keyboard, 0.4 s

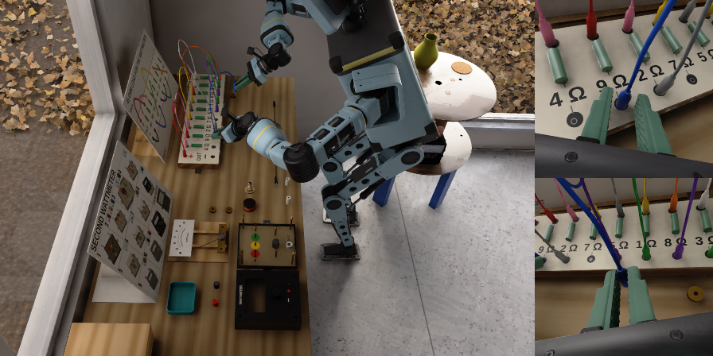R -59 1288 1655, -76 63 -16, -21 1 98, 10. L -132 1366 1460, -67 63 40, 51 0 86, 24. Base. Camera 1420, 3 74 67, 100 -4 0

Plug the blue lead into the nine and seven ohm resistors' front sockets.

R> r3 x10 L> d6 r7 s4
